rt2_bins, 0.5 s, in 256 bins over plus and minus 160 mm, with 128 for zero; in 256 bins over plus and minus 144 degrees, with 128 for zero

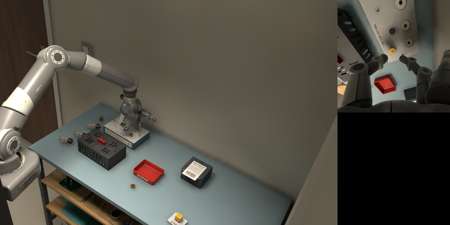R 687 -236 127, 6 -4 -100, 81 -59 7, 31, tips 0 -28 176, 30 125 157, 0 26 178, -30 125 157. Base. Camera -629 -861 1272, 77 25 -58, 37 -93 9

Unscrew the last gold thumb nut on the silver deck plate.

0 129 129 110 128 128 128 203 128 128 128 128 128 128 128 128 128 128 128 128 128 128 128
